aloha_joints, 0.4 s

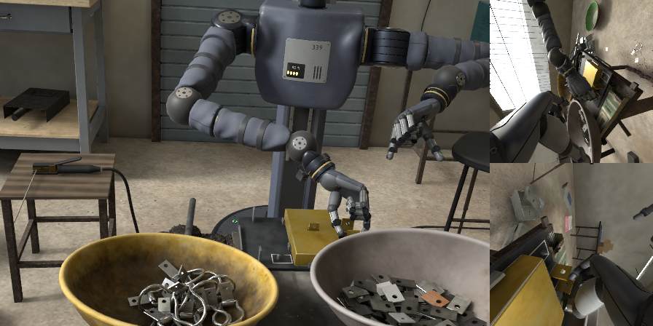R joints 67 13 -89 88 33 -32 -22, 575 148 667, 75 16 -64, -20 98 0, 22, tips 14 21 124, 15 72 125, 6 44 74, -10 40 66, -22 39 60. L joints 106 92 -109 139 65 -32 -37, 463 269 814, 75 15 -64, -20 98 0, 71, tips 15 12 123, 15 -104 124, 6 -44 74, -10 -40 67, -21 -39 60. Torso joints 465. Base. Camera 1660 26 1296, -90 -10 -42, -14 99 6
[1.853, 1.605, -1.907, 2.420, 1.130, -0.560, -0.639, 0.74, 0.015, 0.012, 0.123, 0.015, -0.104, 0.124, 0.006, -0.044, 0.074, -0.010, -0.040, 0.067, -0.021, -0.039, 0.060, 1.170, 0.223, -1.561, 1.545, 0.582, -0.560, -0.388, 0.23, 0.014, 0.021, 0.124, 0.015, 0.072, 0.125, 0.006, 0.044, 0.074, -0.010, 0.040, 0.066, -0.022, 0.039, 0.060, 0.465, 0.000, 0.000, 0.000]

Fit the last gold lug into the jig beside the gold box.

[1.853, 1.605, -1.907, 2.420, 1.131, -0.561, -0.639, 0.74, 0.015, 0.012, 0.123, 0.015, -0.107, 0.124, 0.006, -0.043, 0.074, -0.010, -0.041, 0.067, -0.022, -0.039, 0.060, 1.168, 0.224, -1.559, 1.549, 0.580, -0.562, -0.386, 0.12, 0.015, 0.028, 0.124, 0.015, 0.065, 0.125, 0.006, 0.043, 0.074, -0.010, 0.040, 0.066, -0.021, 0.039, 0.059, 0.465, 0.000, 0.000, 0.000]
